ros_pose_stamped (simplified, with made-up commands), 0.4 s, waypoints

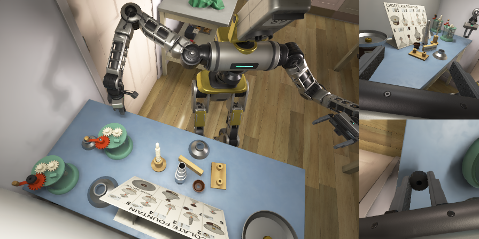R 142 -557 82, 0 -1 -100, 100 8 0, 27. L 393 307 236, 27 -96 -7, -96 -26 -8, 110. Base. Camera 721 -334 926, -52 6 -85, 6 100 4
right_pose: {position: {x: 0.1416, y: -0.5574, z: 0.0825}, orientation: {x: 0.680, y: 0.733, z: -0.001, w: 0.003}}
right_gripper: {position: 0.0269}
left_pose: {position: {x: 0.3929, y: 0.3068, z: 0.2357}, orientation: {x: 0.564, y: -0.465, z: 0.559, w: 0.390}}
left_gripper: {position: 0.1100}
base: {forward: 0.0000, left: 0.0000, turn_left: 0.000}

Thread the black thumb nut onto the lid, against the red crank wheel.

right_pose: {position: {x: 0.1908, y: -0.5825, z: 0.1516}, orientation: {x: 0.570, y: 0.822, z: 0.000, w: -0.001}}
right_gripper: {position: 0.0169}
